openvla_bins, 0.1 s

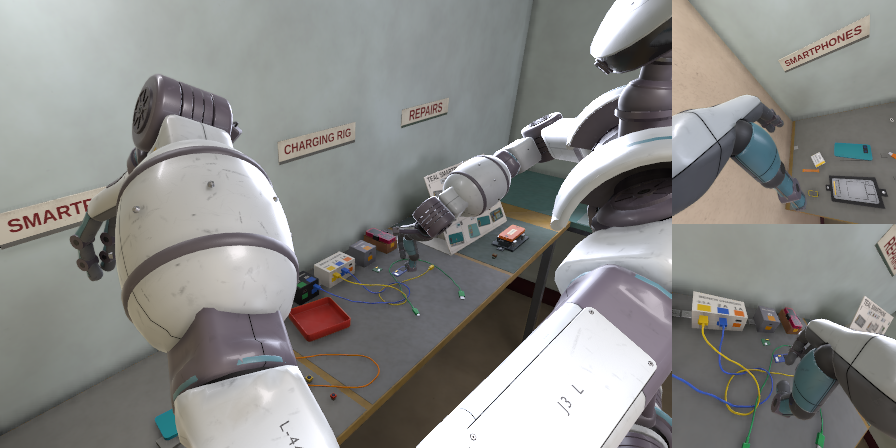R 215 120 1384, -1 87 49, -14 -49 86, 19, tips 24 31 134, 25 85 135, 9 54 92. L -268 66 632, 0 90 44, 95 13 -27, 119, tips 22 14 152, 30 -130 154, 6 -130 154. Base. Camera 825, 0 -90 -44

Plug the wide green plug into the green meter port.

139 128 128 129 114 121 40 128 128 128 128 128 128 128 128 128 128 128 128 128 128 128 255 128 128 128 128 128 128 128 128 128 128 128 128
